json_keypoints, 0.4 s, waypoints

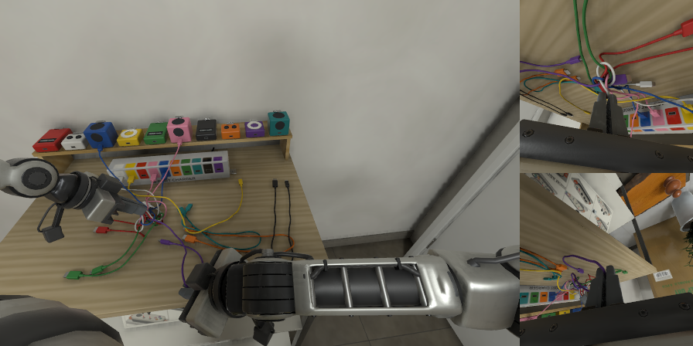R 210 220 73, -5 71 -70, -100 -7 0, 2. L 306 438 82, 51 -21 -84, 36 93 -2, 3. Base. Head 25 42. Camera 116 35 504, 67 31 -67, 42 -91 0
{"right": {"points": [216.2, 135.0, 157.1, 220.9, 221.2, 73.1, 198.5, 219.5, 73.1]}, "left": {"points": [244.8, 462.4, 182.8, 310.0, 448.5, 82.3, 301.7, 426.5, 82.7]}, "base": [0.0, 0.0, 0.000], "head": [0.435, 0.734]}

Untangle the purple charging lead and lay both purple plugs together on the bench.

{"right": {"points": [216.2, 134.8, 157.0, 219.7, 221.0, 72.9, 199.6, 219.5, 72.9]}, "left": {"points": [242.5, 453.7, 163.0, 309.5, 441.5, 63.7, 302.4, 422.8, 63.2]}, "base": [0.0, -0.1, 0.000]}
